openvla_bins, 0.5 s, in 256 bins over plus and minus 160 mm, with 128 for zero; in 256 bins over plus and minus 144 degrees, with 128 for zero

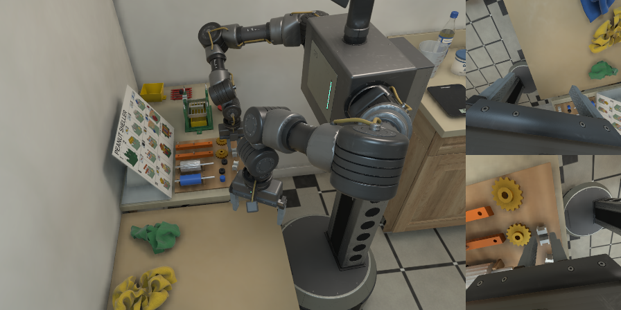R 5 -30 1483, 6 71 70, 99 -11 4, 26. L 63 147 909, 5 71 70, -92 -25 32, 110. Base. Camera 1059, -6 -71 -70

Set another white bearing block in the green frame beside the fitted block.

129 139 139 128 128 128 1 128 128 128 128 128 128 255 128 128 128
